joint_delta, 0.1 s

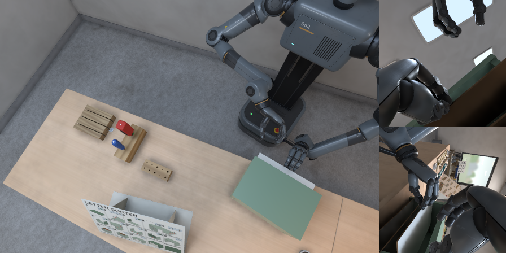R joints 36 47 -58 127 31 -31 -40, 515 73 192, 78 34 -52, -35 93 9, 36, tips 17 21 124, 26 73 125, 6 73 124, -15 73 121. L joints 13 47 -58 79 -109 -82 146, 544 205 110, 100 4 5, 4 12 -99, 0, tips 16 -44 122, 24 -52 124, 6 -51 124, -13 -52 121. Torso joints 623. Base. Camera 879 30 1094, -21 -28 -94, -62 78 -9

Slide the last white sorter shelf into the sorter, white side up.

L521486503469504512514500t509457471i498528484m500513492r500502500 B500500500
